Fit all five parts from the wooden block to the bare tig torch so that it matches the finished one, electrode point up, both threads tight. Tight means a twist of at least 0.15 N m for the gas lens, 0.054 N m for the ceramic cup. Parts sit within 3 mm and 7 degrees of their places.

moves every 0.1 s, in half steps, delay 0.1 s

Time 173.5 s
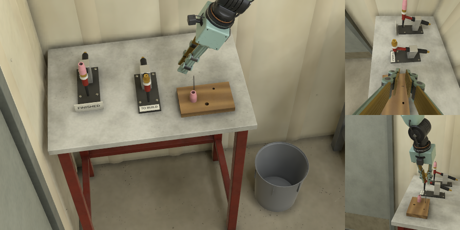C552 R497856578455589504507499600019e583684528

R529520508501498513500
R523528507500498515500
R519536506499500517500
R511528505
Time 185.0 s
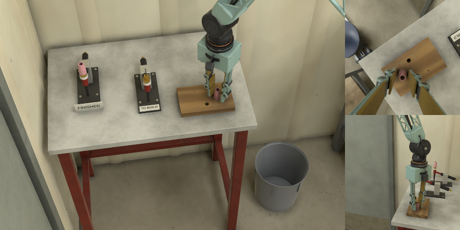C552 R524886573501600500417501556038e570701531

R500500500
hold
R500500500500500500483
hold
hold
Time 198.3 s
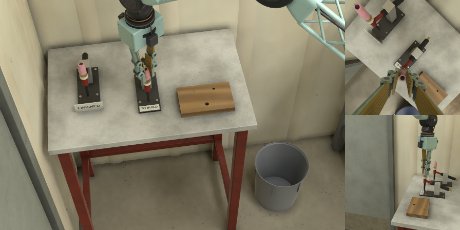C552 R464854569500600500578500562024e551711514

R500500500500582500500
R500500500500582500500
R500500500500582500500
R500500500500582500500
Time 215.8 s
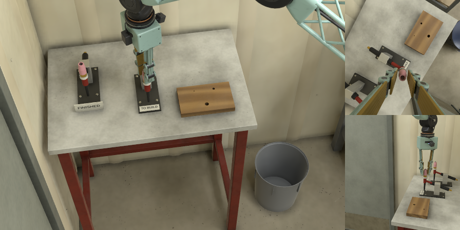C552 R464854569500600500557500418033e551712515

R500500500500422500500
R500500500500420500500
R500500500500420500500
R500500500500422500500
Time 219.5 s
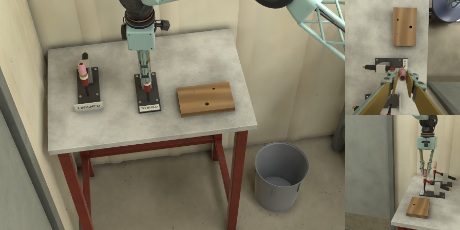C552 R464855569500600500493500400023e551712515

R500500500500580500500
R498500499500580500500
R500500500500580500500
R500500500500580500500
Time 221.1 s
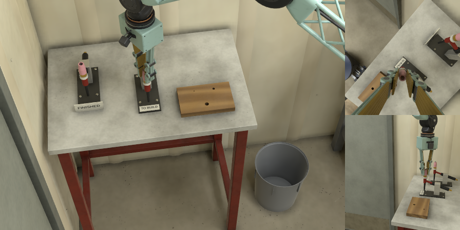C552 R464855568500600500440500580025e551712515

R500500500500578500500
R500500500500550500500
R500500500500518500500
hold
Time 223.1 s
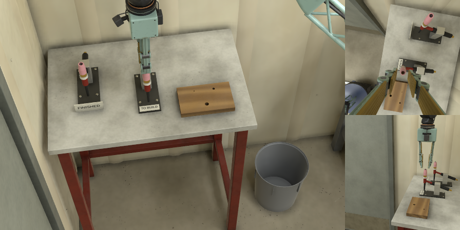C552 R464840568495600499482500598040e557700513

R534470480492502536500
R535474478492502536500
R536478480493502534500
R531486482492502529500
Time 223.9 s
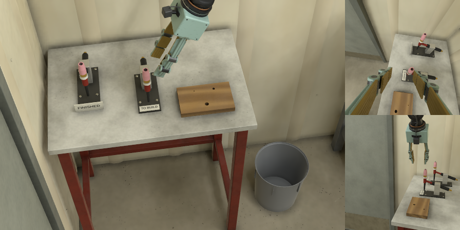C552 R477831559452588494486499599070e582673513

hold
hold
hold
R500500500
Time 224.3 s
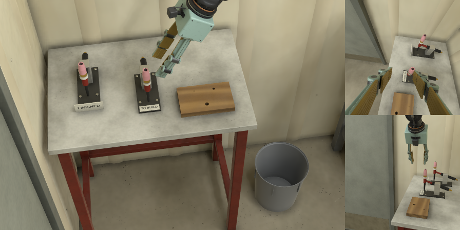C552 R478831559450586493486499599070e583673513

hold
hold
hold
hold
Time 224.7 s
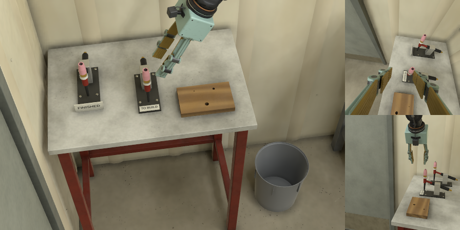C552 R478831559450587493485500599070e583673514

hold
hold
hold
hold
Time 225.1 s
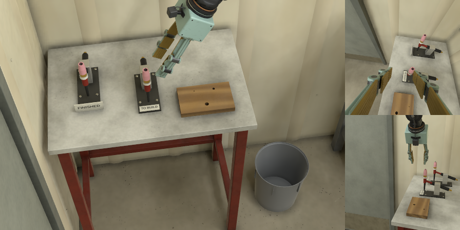C552 R478831559450587493485500599070e583673514

done
